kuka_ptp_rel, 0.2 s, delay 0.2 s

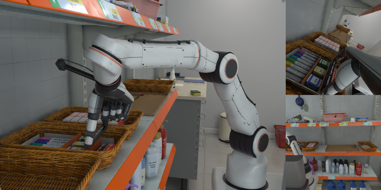R joints -51 31 58 -98 148 74, 538 341 84, 22 -5 -97, 4 -100 6, 92, tips 21 -11 176, 22 142 178, 9 63 92, -15 60 82, -31 58 74. Torso joints 404. Base. Camera 226 1105 357, 22 -96 -19, -97 -23 1

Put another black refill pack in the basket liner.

PTP_REL {A1 0.35, A2 -0.87, A3 2.28, A4 4.43, A5 -4.25, A6 4.35}
GRIP(77.2)
